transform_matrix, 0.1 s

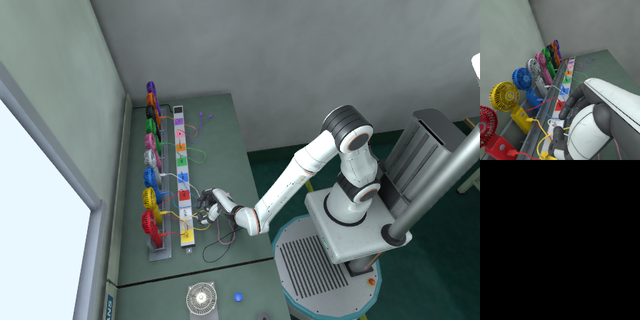R 646 -117 133, 77 -13 -62, -17 -99 0, 6, tips 25 47 154, 25 87 156, 9 61 105, -14 57 93, -30 55 84. Base. Camera 615 476 1137, -15 -62 -77, -97 25 -1
matrix: 0.616 -0.166 0.770 0.646 -0.104 -0.986 -0.129 -0.117 0.781 0.000 -0.625 0.133; gripper: 0.006; thumb: 0.025 0.047 0.154; index: 0.025 0.087 0.156; middle: 0.009 0.061 0.105; ring: -0.014 0.057 0.093; little: -0.030 0.055 0.084
base: 0.000 0.000 0.000

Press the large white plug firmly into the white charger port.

matrix: 0.614 -0.169 0.771 0.654 -0.103 -0.986 -0.134 -0.147 0.782 0.003 -0.623 0.133; gripper: 0.007; thumb: 0.025 0.046 0.155; middle: 0.009 0.061 0.106; ring: -0.014 0.057 0.094; little: -0.030 0.055 0.085
